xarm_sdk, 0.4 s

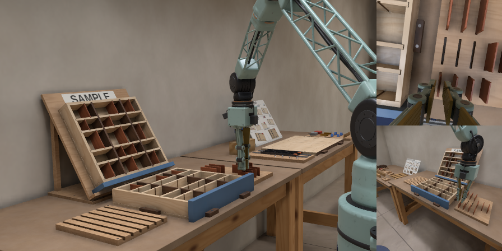R 693 -503 89, 0 0 -100, 3 -100 0, 16. Camera -177 1108 477, 58 -81 -12, -82 -58 -2
arm.set_servo_cartesian([692.8, -503.1, 88.8, -180.0, 0.2, 1.6])
arm.set_gripper_position(78)

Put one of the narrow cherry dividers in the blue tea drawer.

arm.set_servo_cartesian([692.5, -502.6, 59.4, -180.0, 0.2, 1.6])
